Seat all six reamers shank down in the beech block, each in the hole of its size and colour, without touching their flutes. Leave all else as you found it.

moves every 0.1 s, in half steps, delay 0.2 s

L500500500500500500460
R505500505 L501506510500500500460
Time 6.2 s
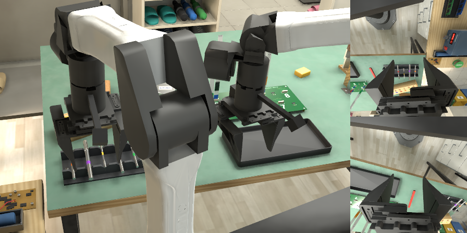C537 R543649416499600500410499456075 L468635390500600501410500457075

R515500511500498502500 L501514527502500500460
R537500524 L506530556
R563498537 L513548592501500498500
R580498547501496506500 L522566626501502498460
R591498549 L531582651501502498477
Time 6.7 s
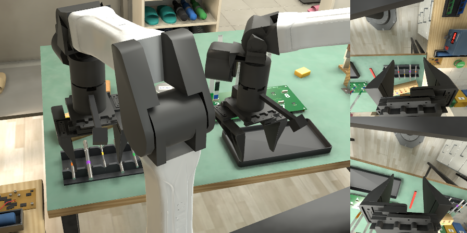C537 R546650417500600500410500456075 L469636392500600500409500459066

R576498540 L538590664501502496500
R551500530 L542594663499502496500
R525500518 L543592650497500495500
R507500511 L542588630493500496500
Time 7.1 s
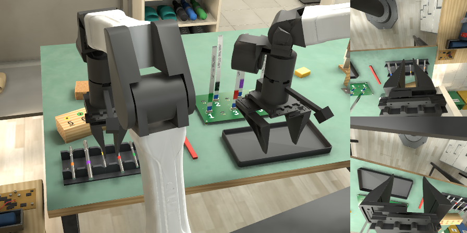C537 R560649423500600500410500457075 L473647410502600497407501463021

L537580602492500494500
L530570575
L522558546493498496500
L515546525
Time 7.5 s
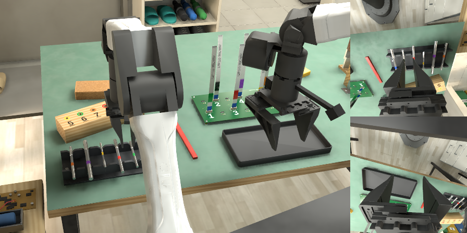C537 R563649425499600501410499456075 L478661433503600496406502466021

L509532512
hold
hold
hold
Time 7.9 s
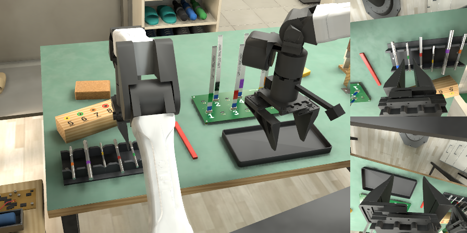C537 R563649426499600501410499455075 L481669439505600494406502466021

hold
L505508503
L503514505502498500500
L503522505
L503528505
L504528507
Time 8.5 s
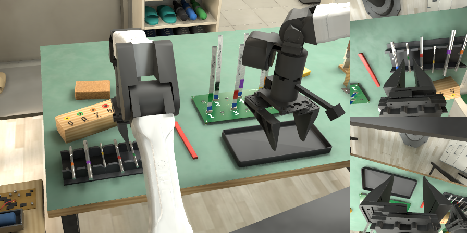C537 R563649426499600501410499455075 L481670440505600493406502466021

L504526509
hold
hold
hold
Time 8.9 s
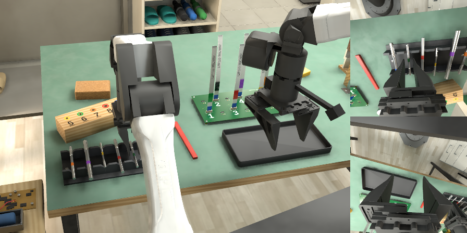C537 R563649426499600501410499455075 L481673440505600493406502466021

hold
hold
L502506501
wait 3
L502506501
hold
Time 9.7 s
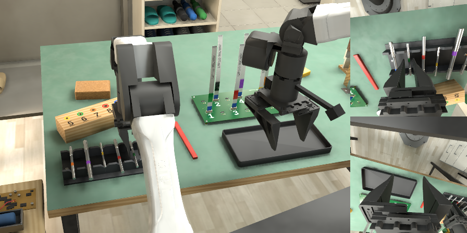C537 R563649426499600501410499455075 L481674440504600494406502465021

hold
L502506501501498498479
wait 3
L503494503503500497500
L501478506505500497500
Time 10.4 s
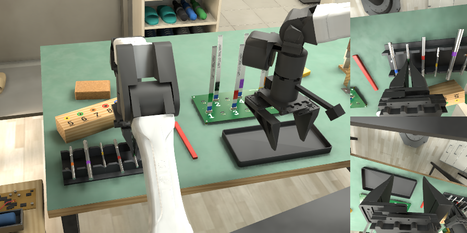C537 R563649426499600501410499455075 L481675440504600494406502465003

L491462515514502492500
L478446528531506484500
L459436548552512476500
L441436569577518470500
L428438589597528469500
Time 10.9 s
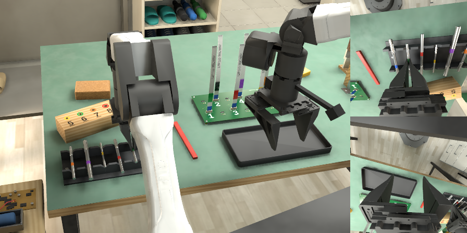C537 R563649426499600501410499455075 L479670442507600501407507465003

L416438606615536474500
L410434622628544484500
L407430627633550497500
L407426629636554508500
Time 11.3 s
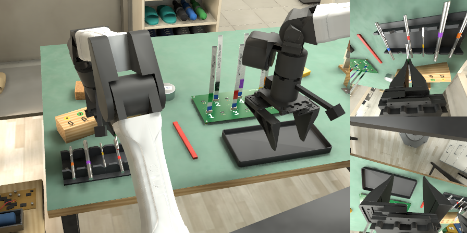C537 R563649426499600501410499455075 L467663448522591535408531477003

L410424624634556521500
L417428610625552530500
L431438594610548534500
L450456571588540531500
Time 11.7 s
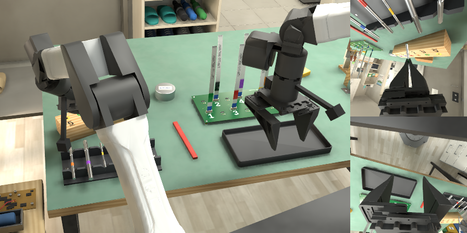C537 R563649426499600501410499455075 L453657461532561573407534513003

L469472549564530525500
L484486533544522520500
L493494520
L498498515
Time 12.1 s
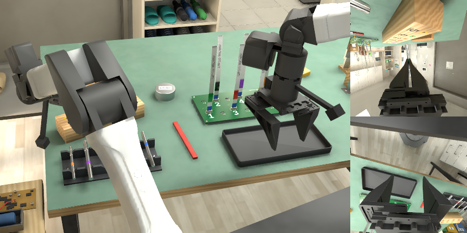C537 R563649426499600501410499455075 L445653470539534585408513537003

hold
hold
hold
L500498502
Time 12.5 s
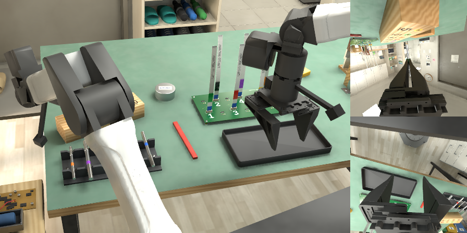C537 R563649426499600501410499455075 L445653472541530586409507541003

L500500502
L501502504
L500508506
L500514508
L498518509
L498520509
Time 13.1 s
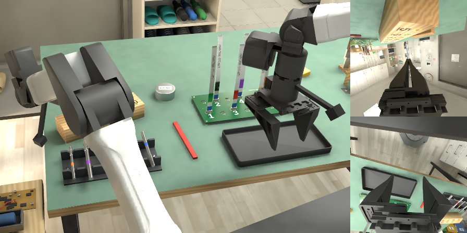C537 R563649426499600501410499455075 L445653472542529586409506542003

L500520506
L501520506502502501500
L503516505
L505516505
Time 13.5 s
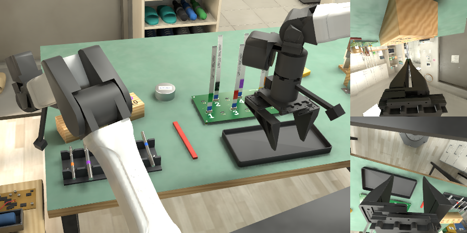C537 R563649426499600501410499455075 L444657473542529586409507542003

L505512505
hold
L503510503500500500500
hold
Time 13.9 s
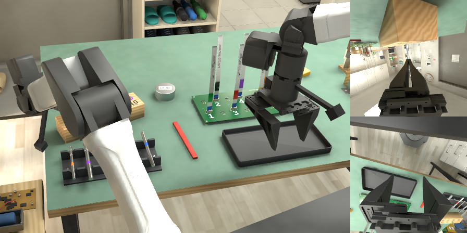C537 R563649426499600501410499455075 L445658474542529586410506542003

hold
hold
hold
L502508500500500498509
L501508498
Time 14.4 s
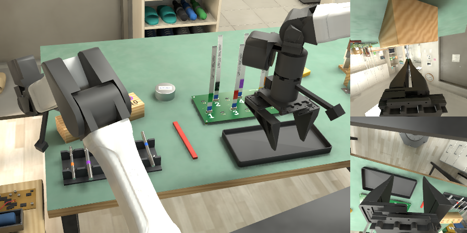C537 R563649426499600501410499455075 L445659474542529586410506543003

L500512492498498499509
L496516485493498498509
L495518479491498496509
L493522473488496495509
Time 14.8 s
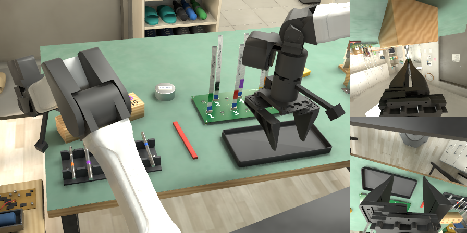C537 R563649426499600501410499455075 L445659474542528586410505542004

L493522471
L494522475488496495509
L497518482488496495509
hold
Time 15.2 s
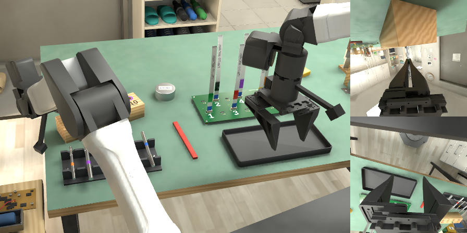C537 R563649426499600501410499455075 L443659472542528586409505542005

hold
L502508491
hold
L500512494493498498500
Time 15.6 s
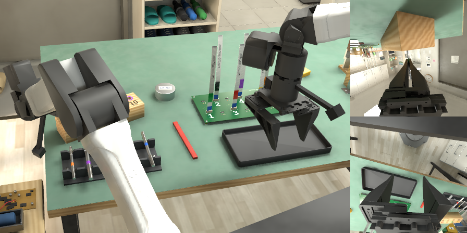C537 R563649426499600501410499455075 L443661471541530586409506541005

L501516496
L501524498490498501500
L501532498486500503500
L500542494483500504500
L500550492481498505500
L499546490483498504500
L501540489484498502500
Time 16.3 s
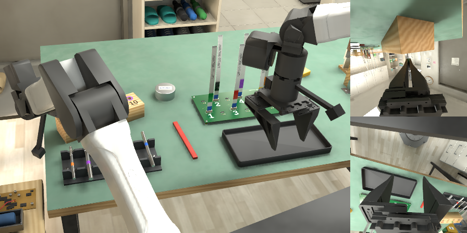C537 R563649426499600501410499455075 L443663471541533585409507542005

hold
hold
L500520492489498499490
L499514496489496499522
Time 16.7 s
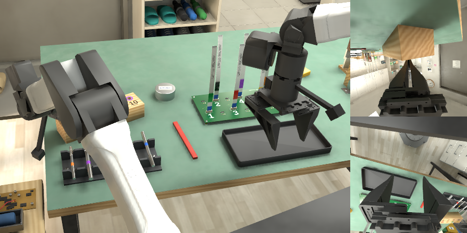C537 R563649426499600501410499455075 L443665471541537583409507542005

L499512496
hold
L501510496494498500500
hold
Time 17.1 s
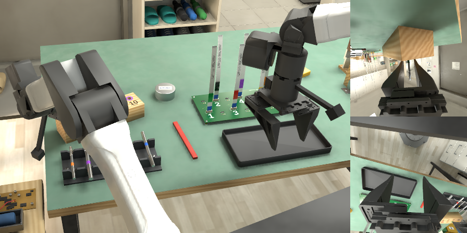C537 R563649426499600501410499455075 L443666471541538583409508541027

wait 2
L498498490496498501500
L499490480494496500493
L509484463483486498500
L523480445470476497500
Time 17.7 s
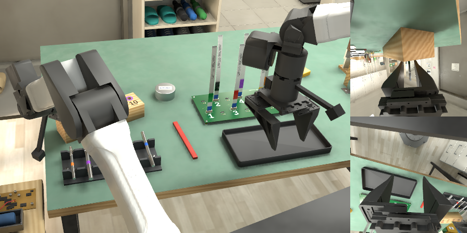C537 R563649426499600501411499455075 L443666471541539583409509541027

L540488424454458497500
L555500401437440498500
L569516383428424502500
L569526373425412507500
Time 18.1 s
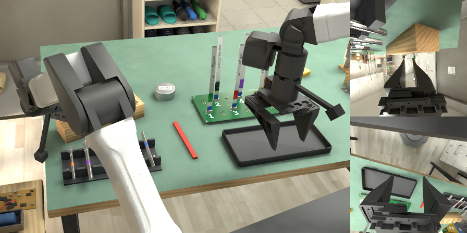C537 R563649426499600501410499455075 L446663465535546582407512533020

L551534377435410513500
L533536395448416515500
L509534423465432517500
L493528450479450514500
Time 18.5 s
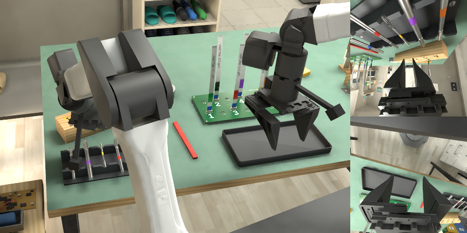C537 R563649426498600501411499455075 L460663449512570571401516500020

hold
hold
hold
hold
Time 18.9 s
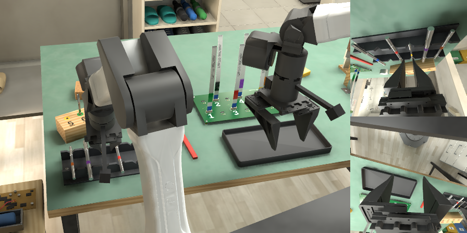C537 R563649426498600501411499455075 L463669439491581558404509473020

L495504503
L497512503500496502500
L497522503
L495530503
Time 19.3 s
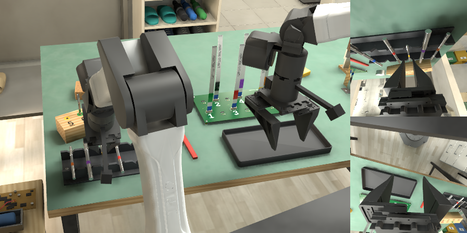C537 R563649426498600501410499455075 L462669439487581558405507469020

L495530503500496502500
L495524505
L494514508
hold
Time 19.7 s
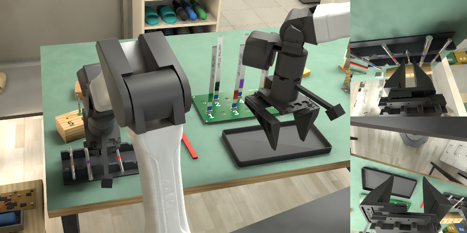C537 R563649426498600501411499455075 L462673438487581557405507469020

hold
hold
L497502503502498501480
L499502502
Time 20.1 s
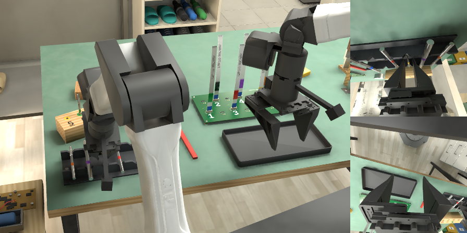C537 R563649426498600501411499455075 L462675439486581557405506469020

hold
hold
R498500500499498502460 L496500501
R493498504498494509460 L498490499
